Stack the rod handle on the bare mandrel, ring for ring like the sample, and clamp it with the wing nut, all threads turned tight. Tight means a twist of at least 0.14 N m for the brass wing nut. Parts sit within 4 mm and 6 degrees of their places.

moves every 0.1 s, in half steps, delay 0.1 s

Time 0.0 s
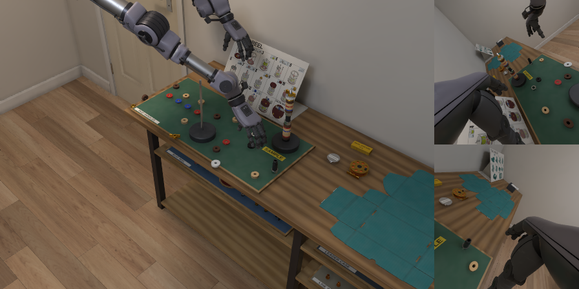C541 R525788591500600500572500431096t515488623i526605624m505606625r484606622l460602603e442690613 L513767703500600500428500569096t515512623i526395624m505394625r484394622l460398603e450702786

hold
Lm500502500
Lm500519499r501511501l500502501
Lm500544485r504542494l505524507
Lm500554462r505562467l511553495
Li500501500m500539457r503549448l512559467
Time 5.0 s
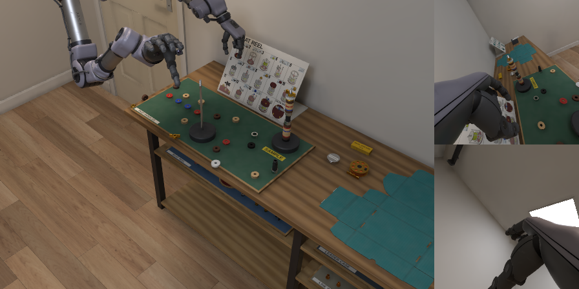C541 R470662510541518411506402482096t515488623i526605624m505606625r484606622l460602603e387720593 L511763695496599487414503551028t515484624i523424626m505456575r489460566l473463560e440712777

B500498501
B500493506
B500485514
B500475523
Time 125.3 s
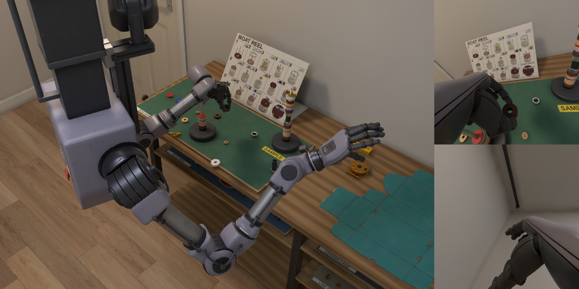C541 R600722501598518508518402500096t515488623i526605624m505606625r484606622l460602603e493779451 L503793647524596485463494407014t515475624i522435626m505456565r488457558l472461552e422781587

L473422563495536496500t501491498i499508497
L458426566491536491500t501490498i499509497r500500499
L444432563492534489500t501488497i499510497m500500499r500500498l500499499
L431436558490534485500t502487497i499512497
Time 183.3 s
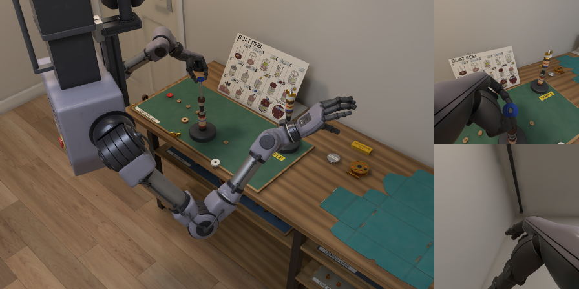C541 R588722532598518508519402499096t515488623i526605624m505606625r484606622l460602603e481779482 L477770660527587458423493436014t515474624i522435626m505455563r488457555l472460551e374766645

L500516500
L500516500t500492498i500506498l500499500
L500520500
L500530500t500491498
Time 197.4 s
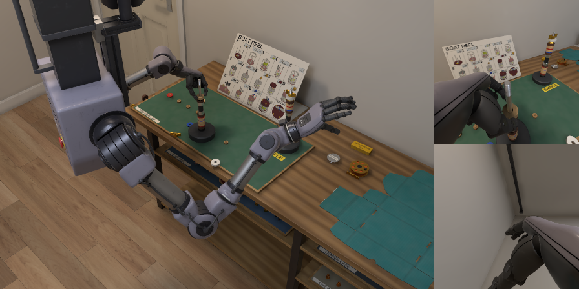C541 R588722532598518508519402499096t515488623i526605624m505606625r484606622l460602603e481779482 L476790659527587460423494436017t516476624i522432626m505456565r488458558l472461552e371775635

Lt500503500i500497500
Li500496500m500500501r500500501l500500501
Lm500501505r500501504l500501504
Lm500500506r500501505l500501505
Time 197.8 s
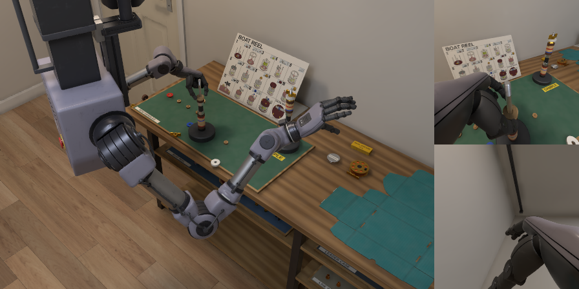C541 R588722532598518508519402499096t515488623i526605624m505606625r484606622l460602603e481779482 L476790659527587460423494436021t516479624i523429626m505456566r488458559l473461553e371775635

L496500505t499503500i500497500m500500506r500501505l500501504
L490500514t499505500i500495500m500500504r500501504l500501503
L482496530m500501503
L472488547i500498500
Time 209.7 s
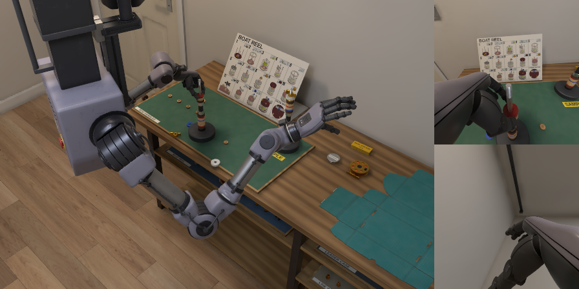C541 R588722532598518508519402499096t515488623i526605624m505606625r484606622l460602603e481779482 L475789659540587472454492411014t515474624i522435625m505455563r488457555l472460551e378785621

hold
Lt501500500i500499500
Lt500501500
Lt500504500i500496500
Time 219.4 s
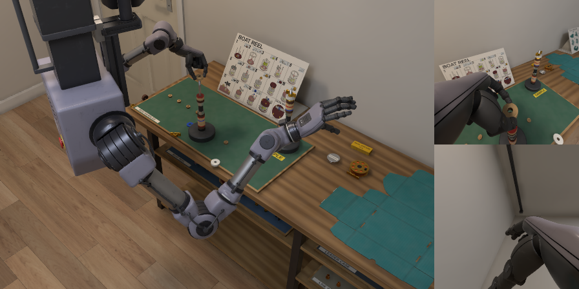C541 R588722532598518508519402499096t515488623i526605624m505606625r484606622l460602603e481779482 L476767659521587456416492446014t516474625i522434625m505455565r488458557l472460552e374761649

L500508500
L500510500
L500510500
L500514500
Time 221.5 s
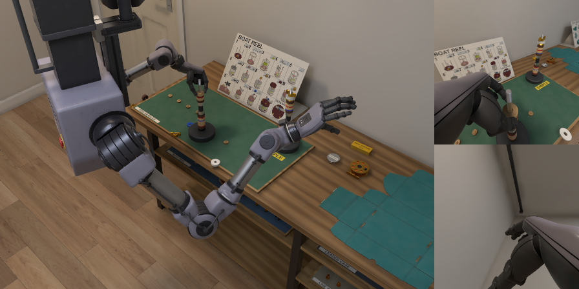C541 R588722532598518508519402499096t515488623i526605624m505606625r484606622l460602603e481779482 L476786659521587456416492446014t516474625i522434625m505455565r488458557l472460552e372771640

L500506500
Lt501494499i500505499
Lt500498500i500502500
Lt500501500i500499500
hold
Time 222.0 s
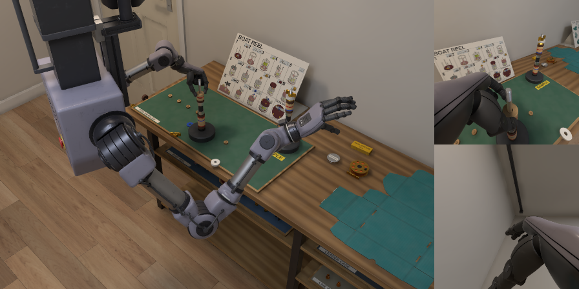C541 R588722532598518508519402499096t515488623i526605624m505606625r484606622l460602603e481779482 L476787659521587456416492446015t515474625i522434626m505455565r488458557l472460552e372771640

Lt500501500i500499500
Lt500501500i500499500
Lt500503500i500497500
Lt500506500i500494500m500501503r500501502l500501502
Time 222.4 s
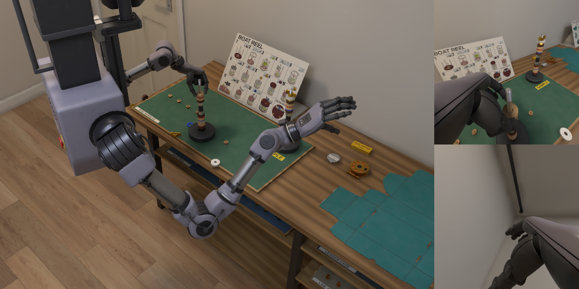C541 R588722532598518508519402499096t515488623i526605624m505606625r484606622l460602603e481779482 L476787659521587456416492446017t515476625i522432626m505455565r488458557l472460552e372771640

Lt500507500i501493500m500501506r500501505l500501504
Lm500501507r500502506l500501505
Lm500500505r500501505l500501504
Li500499500m500500503r500501503l500501503
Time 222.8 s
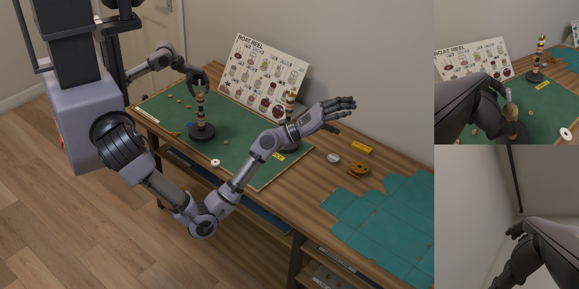C541 R588722532598518508519402499096t515488623i526605624m505606625r484606622l460602603e481779482 L476787659521587456416492446026t515483625i523425626m505457570r489459562l473461556e372771640

L500502500m500500502r500500502l500501502
L498508501
L498516501r500500501l500500501
L500518500
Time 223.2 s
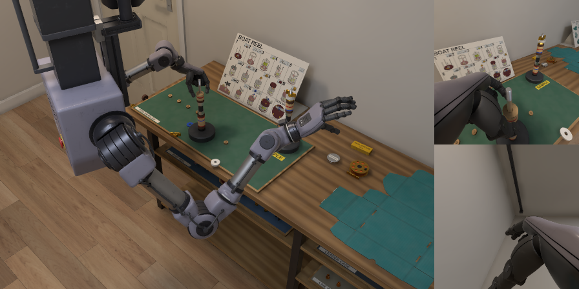C541 R588722532598518508519402499096t515488623i526605624m505606625r484606622l460602603e481779482 L476787659521587456416492446028t515484625i523424626m505457573r489460565l473462559e372771639

L500516500t500498500i500501500
L500512500
L498508501
L500504500
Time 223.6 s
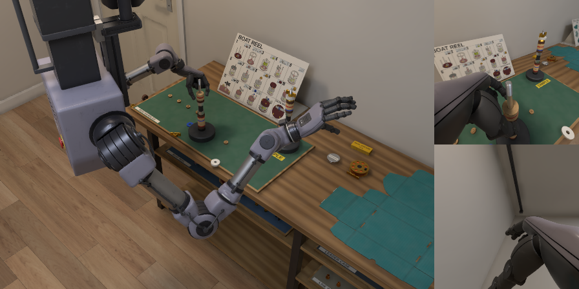C541 R588722532598518508519402499096t515488623i526605624m505606625r484606622l460602603e481779482 L476791660521587456416492446026t515482625i523425626m505457574r489460566l473462559e372773638

hold
hold
Lt500498499i500501500
Lt500494499i500505500
Lt500495500
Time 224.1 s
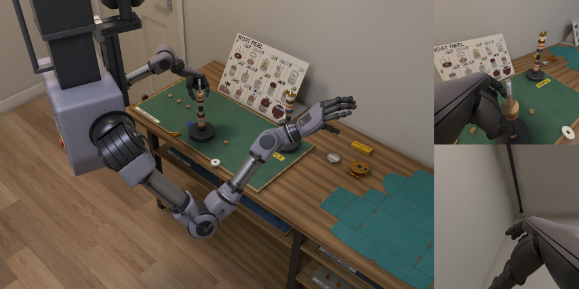C541 R588722532598518508519402499096t515488623i526605624m505606625r484606622l460602603e481779482 L476791660521587456416492446025t515481625i523425626m505457574r489460566l473462559e372773638

Lt500496500i500505500
Lt500497500i500505500
Lt500496500i500505500
Li500505500
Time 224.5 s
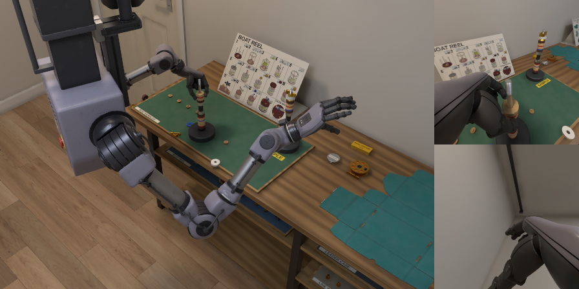C541 R588722532598518508519402499096t515488623i526605624m505606625r484606622l460602603e481779482 L476791660521587456416492446016t515476624i522432626m505457574r489460566l473462559e372773638

Lt500498499i500503499
Lt501492498i500508497m500500498r500500498l500500498
Lt501487497i499513496m500500497r500500497
Lt501486497m500500497r500500497l500500497
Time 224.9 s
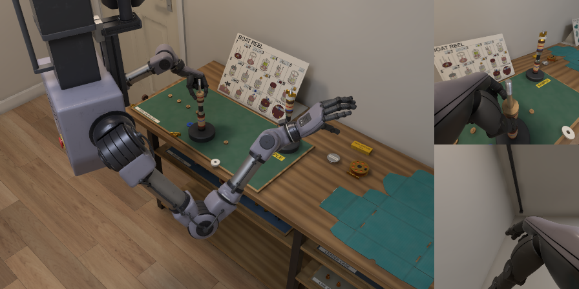C541 R588722532598518508519402499096t515488623i526605624m505606625r484606622l460602603e481779482 L476791660521587456416492446014t515475624i522434625m505457573r489460566l473462559e372773638

Lt502486497i499513496m500500497r500500497
Lm500500497r500500497l500500498
Lm500500497r500500497l500500498
Lm500500497r500500497l500500498
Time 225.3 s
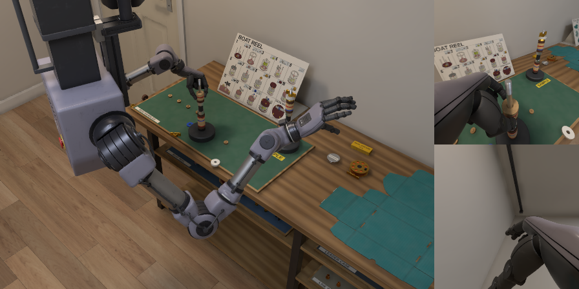C541 R588722532598518508519402499096t515488623i526605624m505606625r484606622l460602603e481779482 L476791659521587456416492446013t514474624i522435625m505457569r489460561l473462556e372773638

Lt502490498i499510497
Lt501497499i500503499m500500501r500500501l500500501
Lt500501500i500499500m500500502r500500502
hold
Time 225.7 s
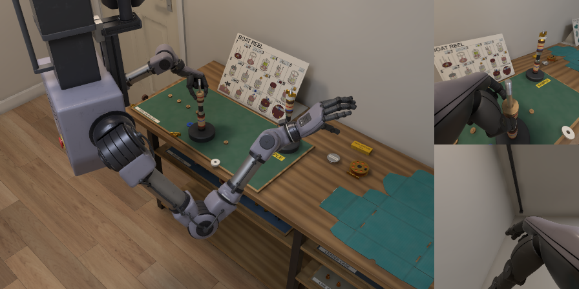C541 R588722532598518508519402499096t515488623i526605624m505606625r484606622l460602603e481779482 L476791660521587456416492446013t514474624i522434625m505457567r489460559l473462554e372773638

Lt500501500
Li500499500
Lt500503500i500497500
Lt500505500i500495500m500500502r500500502l500500501
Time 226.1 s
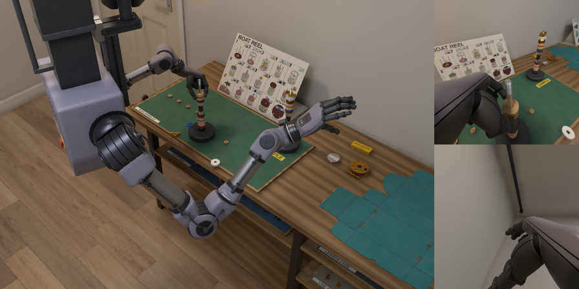C541 R588722532598518508519402499096t515488623i526605624m505606625r484606622l460602603e481779482 L476791660521587456416492446016t514476624i522433625m505457568r489460561l473462555e372773638

Lt501504500m500500504r500500503l500500503
Li500497500m500500504r500500504
Lm500500503r500500503l500500502
L500504500m500500502r500500502l500500502
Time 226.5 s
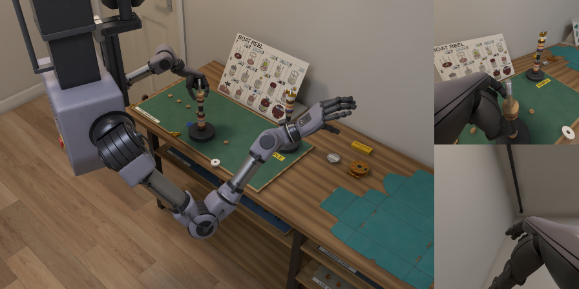C541 R588722532598518508519402499096t515488623i526605624m505606625r484606622l460602603e481779482 L476791660521587456416492446023t515480624i523428625m505457572r489460564l473462558e372773638

L500506500t500498500i500501500
L500506500t500495500i499504500r500500501
hold
Lt500496500i499504500
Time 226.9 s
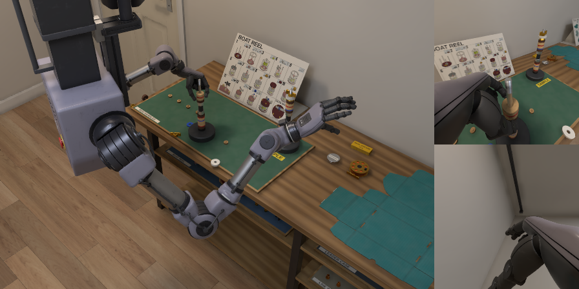C541 R588722532598518508519402499096t515488623i526605624m505606625r484606622l460602603e481779482 L476792660521587456416492446020t515478624i523429625m505457574r489460566l473462560e372773637

Lt500497500i499504500
Lt500497500i499504500
Lt500501500i500502500
Lt501497499i500504499r500500499l500500499
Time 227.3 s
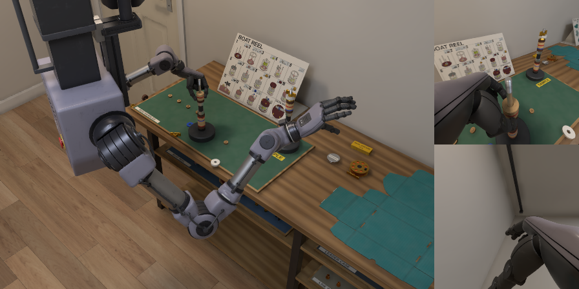C541 R588722532598518508519402499096t515488623i526605624m505606625r484606622l460602603e481779482 L476792660521587456416492446015t515475624i522433626m505457574r489460566l473462560e372773637

Lt501492499i499508498m500500498r500500497l500500498
Lt501488498i499510497m500500497l500500497
Lm500500497r500500497
Lt502488497i499511497m500500497r500500497l500500498
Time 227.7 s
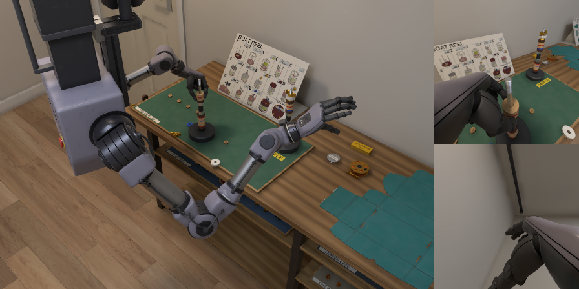C541 R588722532598518508519402499096t515488623i526605624m505606625r484606622l460602603e481779482 L476792660521587456416492446013t515474624i522434625m505457573r489460564l473462558e372773637

Lm500500497r500500497l500500498
Lm500500497r500500497l500500498
Li499512497m500500497r500499497l500500498
hold
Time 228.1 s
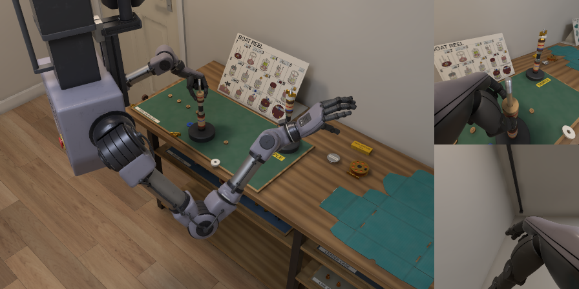C541 R588722532598518508519402499096t515488623i526605624m505606625r484606622l460602603e481779482 L476792660521587456416492446012t514473624i522434625m505457568r489460560l473462555e372773637

L500496500m500500497r500499498l500499498
L500490500
L500484500
L500480500m500499498r500499499l500499498
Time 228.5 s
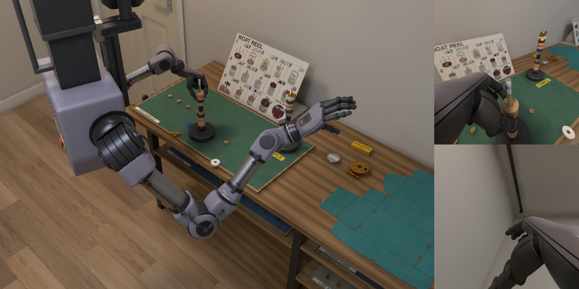C541 R588722532598518508519402499096t515488623i526605624m505606625r484606622l460602603e481779482 L476791660521587456416492446012t514473624i522434626m505457565r488459557l473461553e372773638

L500472500
L500466500
L501462502
L500462500
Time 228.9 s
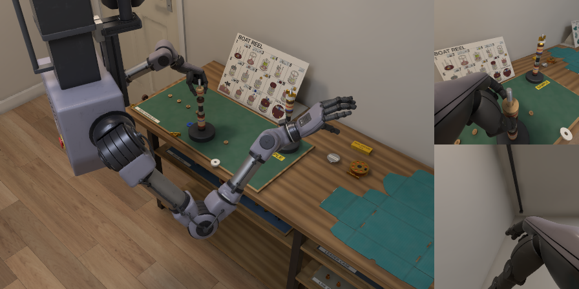C541 R588722532598518508519402499096t515488623i526605624m505606625r484606622l460602603e481779482 L476786660521587456416492446013t514473624i522434626m505456563r488458556l472460551e372770641

L500466500
L500472500
L500478500
L500484500
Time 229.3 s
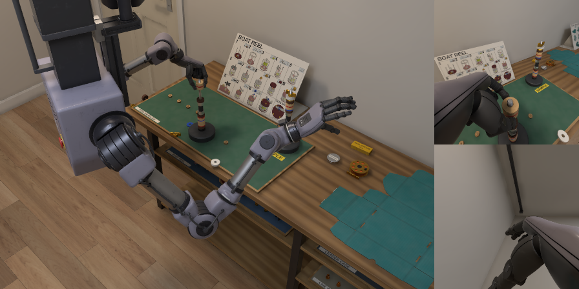C541 R588722532598518508519402499096t515488623i526605624m505606625r484606622l460602603e481779482 L476778660521587456416492446013t514473624i522434626m505456563r488458556l472460551e372767644

hold
L500498500
hold
hold
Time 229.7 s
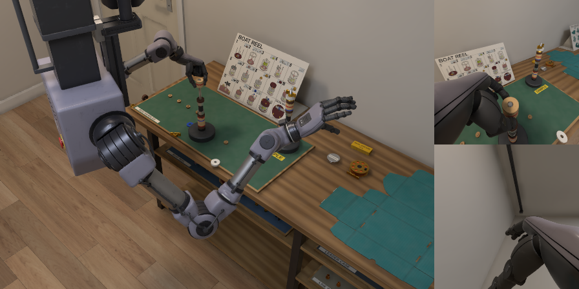C541 R588722532598518508519402499096t515488623i526605624m505606625r484606622l460602603e481779482 L476776660521587456416492446013t514473624i522434626m505456563r488458556l472460551e372766645

L501494502
L500488500
L500478500
L500470500
